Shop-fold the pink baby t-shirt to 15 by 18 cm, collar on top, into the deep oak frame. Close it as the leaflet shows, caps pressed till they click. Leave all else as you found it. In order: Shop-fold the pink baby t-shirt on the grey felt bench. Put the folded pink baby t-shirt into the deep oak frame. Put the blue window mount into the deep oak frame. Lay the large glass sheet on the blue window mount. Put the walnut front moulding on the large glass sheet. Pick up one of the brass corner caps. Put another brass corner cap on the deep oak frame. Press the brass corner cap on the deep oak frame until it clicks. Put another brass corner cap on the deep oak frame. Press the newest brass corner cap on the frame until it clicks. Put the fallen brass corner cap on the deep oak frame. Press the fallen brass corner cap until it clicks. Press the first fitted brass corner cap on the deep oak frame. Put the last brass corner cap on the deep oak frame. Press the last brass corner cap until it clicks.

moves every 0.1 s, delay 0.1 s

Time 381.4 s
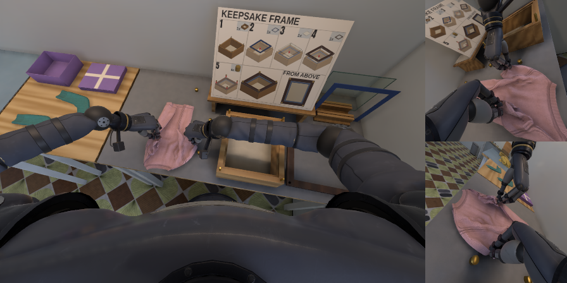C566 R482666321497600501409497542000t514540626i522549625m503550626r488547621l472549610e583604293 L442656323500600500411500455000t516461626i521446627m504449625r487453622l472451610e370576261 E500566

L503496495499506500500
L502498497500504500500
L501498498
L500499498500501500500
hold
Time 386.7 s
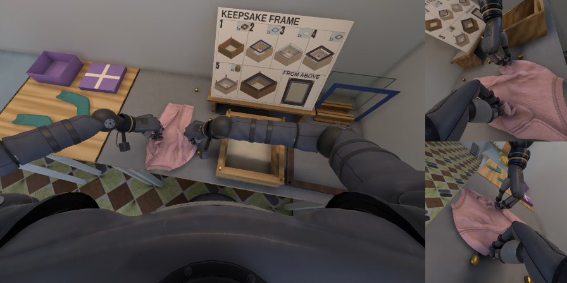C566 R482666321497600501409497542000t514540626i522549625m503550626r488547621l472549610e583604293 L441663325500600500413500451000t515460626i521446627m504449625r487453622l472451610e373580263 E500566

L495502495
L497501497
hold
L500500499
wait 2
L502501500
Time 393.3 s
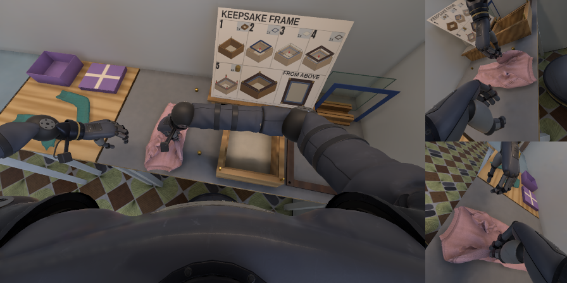C566 R462654320515599498410515542000t514540626i522549625m503550626r488547621l472549610e557598303 L409652313500600500413500450035t515478624i521428625m504429625r487428622l473426609e363557245 E500566

R482507499500500496500 L500500500
R484508499500500497500
R487510499499500497500
R489511499499500497500
R491510499500500497500
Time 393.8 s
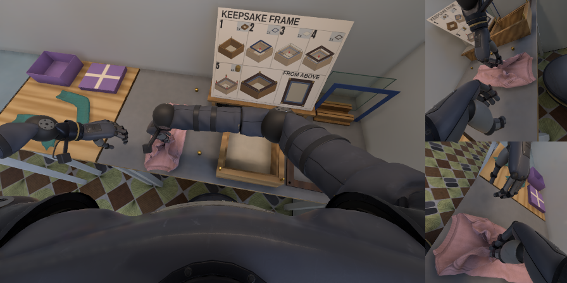C566 R453658320522597497412522542000t514540626i522549625m503550626r488547621l472549610e543598302 L408652313500600500413500450035t515478624i521428625m504429625r487428622l473426609e363557245 E500566

R493510499500500497500
R496509500500500498500
R497508500500500498500
hold
hold
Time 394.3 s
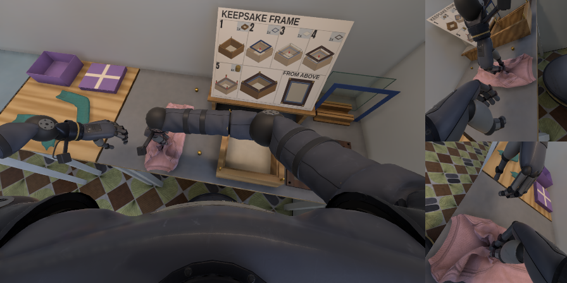C566 R450663319528596496413527541000t514540626i522549625m503550626r488547621l472549610e536598300 L408652313500600500413500450035t515478624i521428625m504429625r487428622l473426609e363557245 E500566

R500500500
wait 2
R499500499
R497501497
R496501496
R496501496
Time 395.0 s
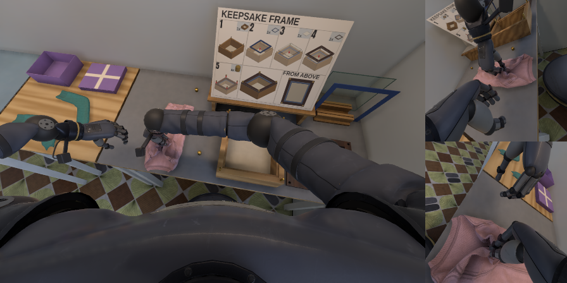C566 R449664318528596496413527541000t514540626i522549625m503550626r488547621l472549610e535598300 L408652313500600500413500450035t515478624i521428625m504429625r487428622l473426609e363557245 E500566

R496501497
R496501497
hold
hold
hold
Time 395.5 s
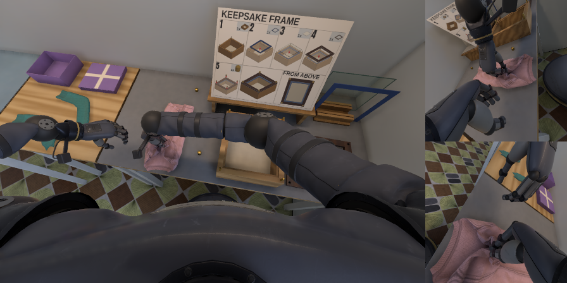C566 R447664317528596496413527541000t514540626i522549625m503550626r488547621l472549610e533598299 L408652313500600500413500450035t515478624i521428625m504429625r487428622l473426609e363557245 E500566

hold
R500500500500500502500t502517495i499494498m501496498r500502500l500502500
R501499500500500505500t502504498i499505501m501506500r499511501l499507501
R502499500501500507500t501488499i499516501m501512500r499520501l499519501
R502499500502500509500t502484499i499520500m501515500r500521500l500520500
R502498499502500511500t501481499i500518498m500511499l501513499
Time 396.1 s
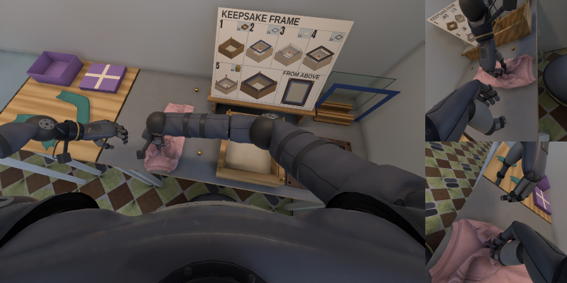C566 R447664317520598497411520542006t515537625i521558627m504559626r487561622l471562611e537600299 L408652313500600500413500450035t515478624i521428625m504429625r487428622l473426609e363557245 E500566

R502498499501500511500t500490499i500509498m500509499l502506499
R502499500501500510500i500503500l501503499e518506499
R502500500501500508500
R501500500501500506500
R500499500500500504500l500501500
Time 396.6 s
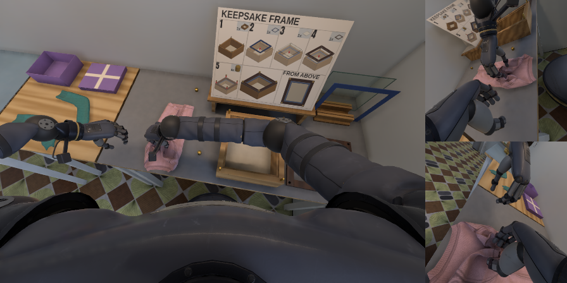C566 R447663317503600500409503542033t515523624i521571626m504570625r487571622l473572609e547603298 L408652313500600500413500450035t515478624i521428625m504429625r487428622l473426609e363557245 E500566

R497499501
R494499503
R490498505
R488496505
R491490503
